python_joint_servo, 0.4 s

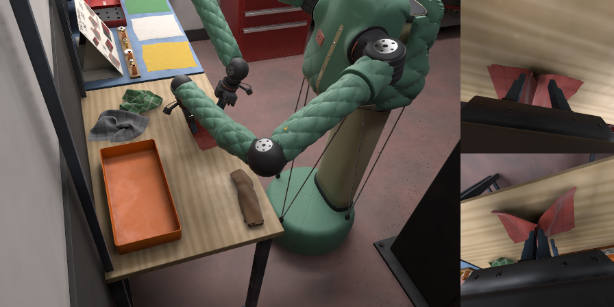R joints 108 25 -127 132 -120 65 -65, 570 -33 941, 34 0 -94, 0 100 -1, 5. L joints 76 26 -93 102 85 -86 -104, 679 -30 891, -17 0 -98, 0 -100 0, 46. Torso joints 733. Base. Camera 966 1176 2011, -25 -65 -72, -95 31 5
right.servo_j([1.877, 0.444, -2.220, 2.312, -2.093, 1.133, -1.142])
right.gripper.move(0.005)
left.servo_j([1.332, 0.451, -1.616, 1.780, 1.489, -1.510, -1.807])
left.gripper.move(0.046)
torso.move(0.733)
base.move(0.000, 0.000, 0.000)

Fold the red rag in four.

right.gripper.move(0.007)
left.servo_j([1.305, 0.449, -1.602, 1.739, 1.579, -1.538, -1.851])
